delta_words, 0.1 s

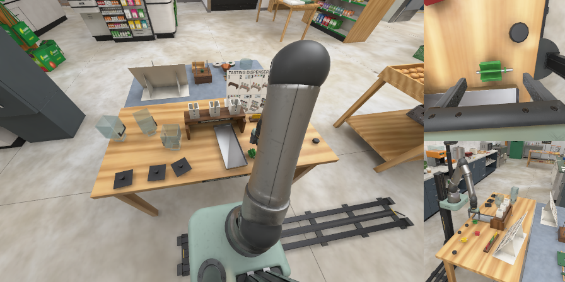R 244 662 443, 0 100 0, 22 0 -98, 101. Base. Camera 741, 0 80 60, 100 0 0

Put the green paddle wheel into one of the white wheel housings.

R left 1 down 10 tipaway 0
